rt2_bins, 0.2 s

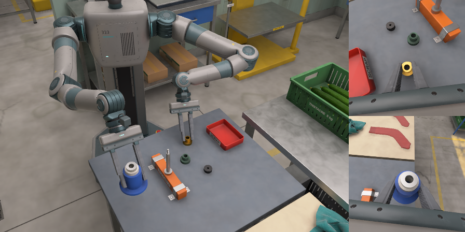R 913 21 221, 60 18 -78, 29 -96 0, 57. L 569 267 31, 57 3 -82, 5 -100 0, 27. Base. Camera 1549 45 1049, -74 12 -66, 16 99 1

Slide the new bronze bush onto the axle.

0 128 128 128 128 128 128 159 129 128 135 128 128 128 220 128 128 128
